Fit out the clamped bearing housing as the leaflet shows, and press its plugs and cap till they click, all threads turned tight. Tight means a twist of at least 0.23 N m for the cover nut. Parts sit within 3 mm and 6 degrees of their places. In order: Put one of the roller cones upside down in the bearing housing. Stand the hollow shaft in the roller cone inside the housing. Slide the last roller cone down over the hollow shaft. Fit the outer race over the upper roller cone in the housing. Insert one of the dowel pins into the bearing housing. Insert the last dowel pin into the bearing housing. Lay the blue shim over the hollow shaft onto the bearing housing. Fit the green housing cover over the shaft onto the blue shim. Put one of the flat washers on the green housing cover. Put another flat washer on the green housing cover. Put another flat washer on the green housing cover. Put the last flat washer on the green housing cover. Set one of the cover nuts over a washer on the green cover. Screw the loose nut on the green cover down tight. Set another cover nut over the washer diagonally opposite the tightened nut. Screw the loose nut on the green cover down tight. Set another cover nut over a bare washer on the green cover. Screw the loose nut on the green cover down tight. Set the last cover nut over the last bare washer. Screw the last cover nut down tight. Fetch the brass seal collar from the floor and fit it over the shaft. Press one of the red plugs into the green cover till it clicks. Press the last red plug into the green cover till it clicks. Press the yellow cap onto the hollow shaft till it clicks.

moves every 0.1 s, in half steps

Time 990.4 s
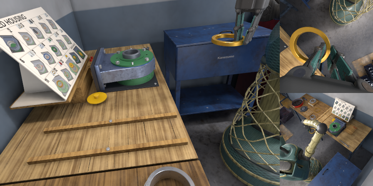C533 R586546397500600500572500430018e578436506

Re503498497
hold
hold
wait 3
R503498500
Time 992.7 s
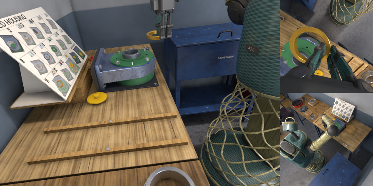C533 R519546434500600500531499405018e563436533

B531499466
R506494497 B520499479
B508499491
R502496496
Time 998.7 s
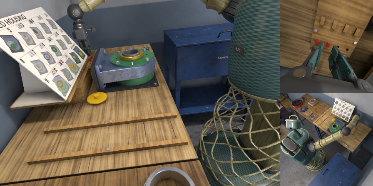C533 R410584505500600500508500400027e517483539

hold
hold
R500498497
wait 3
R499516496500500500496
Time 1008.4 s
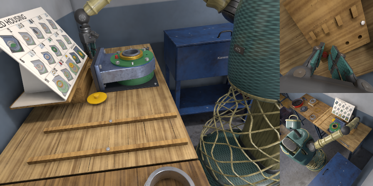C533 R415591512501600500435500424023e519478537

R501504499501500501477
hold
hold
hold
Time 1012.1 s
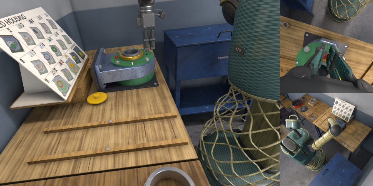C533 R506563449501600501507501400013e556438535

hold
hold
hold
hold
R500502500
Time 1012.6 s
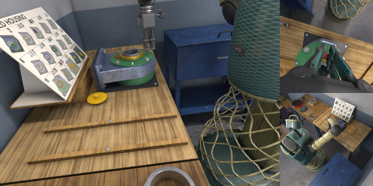C533 R506563449501600501507500400013e556438535

hold
hold
hold
R500510497
R500520497
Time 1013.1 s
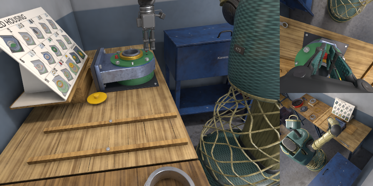C533 R506564449501600500507500400013e555438535

R499522499
R500518500
R501514499
R501514499
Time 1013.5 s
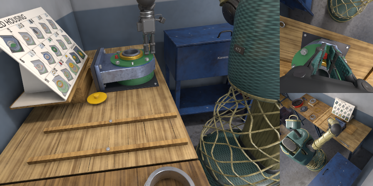C533 R506568449501600501507501400013e553438533

R501516499e492506500
R500520500e489508500
R500520500e487508498
Re486508499
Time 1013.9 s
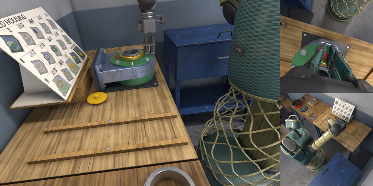C533 R506569449499600501507501400013e553438533

hold
hold
R500514497
R500508500
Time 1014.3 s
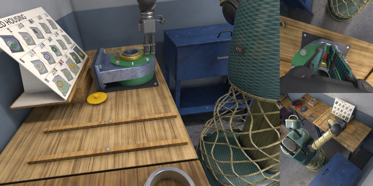C533 R506569449500600501507501400013e553438533

R500504500
R500500500500500500510
R501498499500500500509
hold
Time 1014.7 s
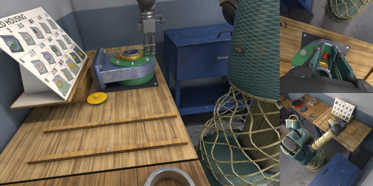C533 R506569449501600500507500400022e553439533

hold
R500500500
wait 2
R500480500
R499462496500500500520e519496512
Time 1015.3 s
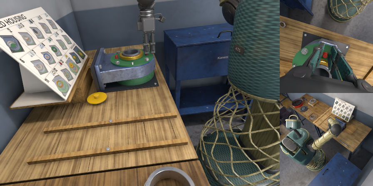C533 R506566450501600500507500400022e554438534

R494460484e510494502
R484470468e494494481
R467480441e471492451
R453486416e452494427
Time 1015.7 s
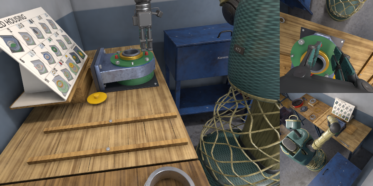C533 R503560443501600500507500400042e553437529

R445488401e444498413
R438490397e442504407
R428498398e437514408
R421508405e436524412
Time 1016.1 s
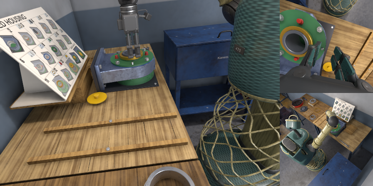C533 R487559418501600501507501400042e540438509

R412520413e433536418
R407528422e434544425
R404536434497500503500e435550429
R406542442e440554438
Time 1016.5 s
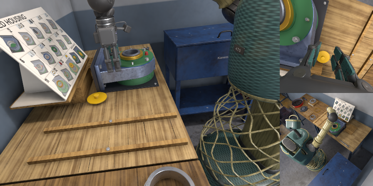C533 R469564404501600501507501400042e525447491

R417548460e446554450
R429554479e455552463
R436558496e460550477
R442560505e464550484
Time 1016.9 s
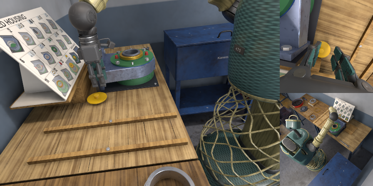C533 R453576397501600500507500400042e514459482

R452552506e472540490
R466538507e480530493
R483518505e490514498
R494506503
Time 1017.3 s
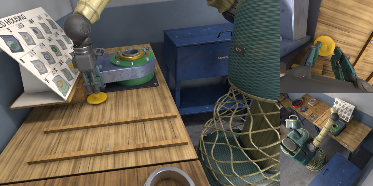C533 R445584398501600500507500400042e510466480

hold
hold
R500512503
R498526504
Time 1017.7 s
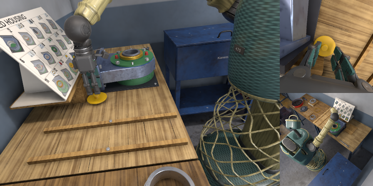C533 R445585399500600500507500400042e509466480

R497534503
R497534500
R500532500
R500526500
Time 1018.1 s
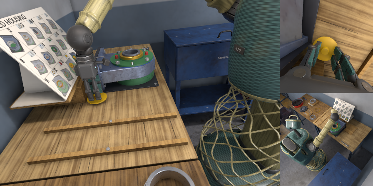C533 R445593399500600500507500400042e507470479

R500514500
R501504499500500500460
R501500499500498500460
R500498500500498500460
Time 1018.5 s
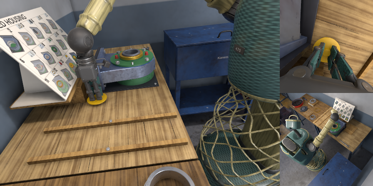C533 R445594399500600500508500400021e507471478

hold
R500500500
hold
hold
R503480497e505492506
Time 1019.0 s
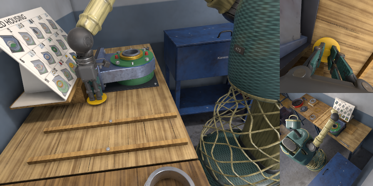C533 R445594399500600500508500400020e507471478

R507456493e512480510
R523432493e525460512
R543418493e536446516
R554410499e544436525
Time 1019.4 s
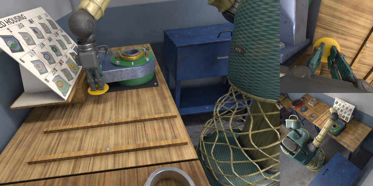C533 R451579398500600500508500400020e512463481

R562406511e551434535
R564414531e554438550
R566422551e558442566
R562434568e556450579
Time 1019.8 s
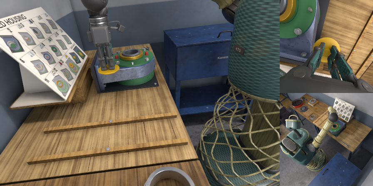C533 R465561406499600499508500400020e524449491

R560444580e558458587
R553462587e556472587
R547476590501502499500e551482586
R541490590e544490584
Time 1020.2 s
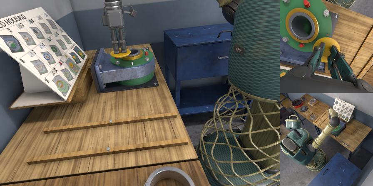C533 R475554422499600499508499400020e536442510

R536502586500500497500
R530512586
R526516585e534510572
R521512570e527512562
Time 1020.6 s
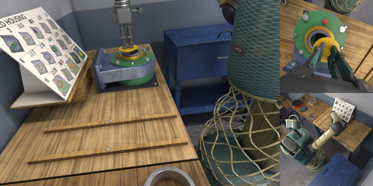C533 R483556443501600499508499400020e544442527

R517510555
R510504526
hold
R499500499
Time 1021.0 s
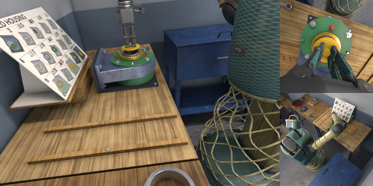C533 R484557448501600499508499400020e547443533

hold
R500500500
hold
R500504497
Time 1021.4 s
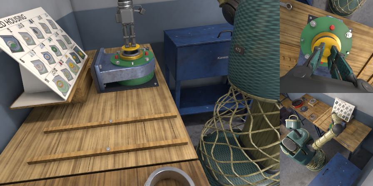C533 R484557448501600499508499400020e547443533

R499514499
R499518501500500497500
R500516500
R500514500
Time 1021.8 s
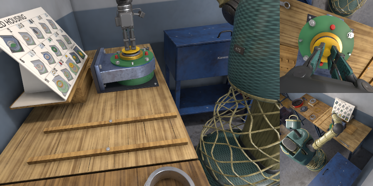C533 R484561448502600499508499400020e545444533

R501514499
R501512499
R500512500
R500516500500500500500
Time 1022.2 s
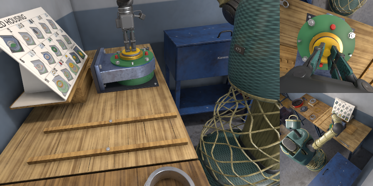C533 R484562448501600500508499400020e545444532

R500522500
R500524500
hold
hold
R500516500e491510505
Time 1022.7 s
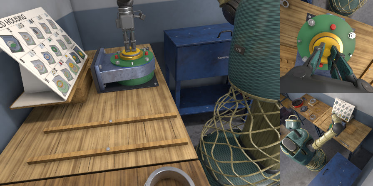C533 R484563448501600500508500400020e545444531

R500510500
R500504500
R500500500500500500520
R500498500
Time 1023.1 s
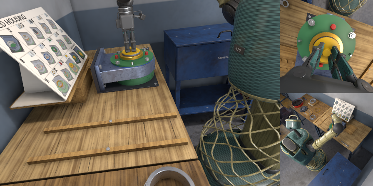C533 R484563448501600500508500400034e545444532

hold
hold
hold
hold
R501484499
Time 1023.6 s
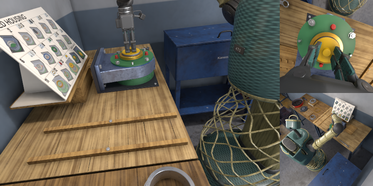C533 R484562448501600500508499400040e545444532

R503466500500500500530
R516444499e528488515
R527428500e540484520
R531418501e549478521
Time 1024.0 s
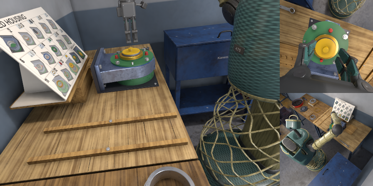C533 R488549448501600499508499400070e551441535

R531420501e547480519
R521438500
R513460499
R504480499
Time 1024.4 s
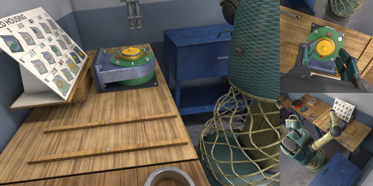C533 R492537448501600499508499400070e559438538

hold
hold
hold
hold
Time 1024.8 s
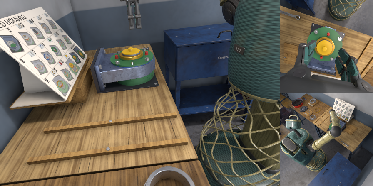C533 R492537448501600500508499400070e560437538

hold
hold
hold
hold
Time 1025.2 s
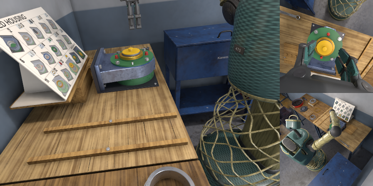C533 R492537448501600500508499400070e560437538

hold
hold
hold
hold
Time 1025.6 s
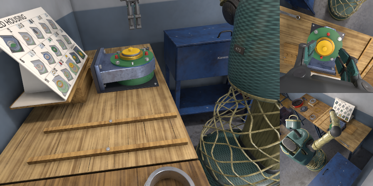C533 R492537448501600500508499400070e560437538

done
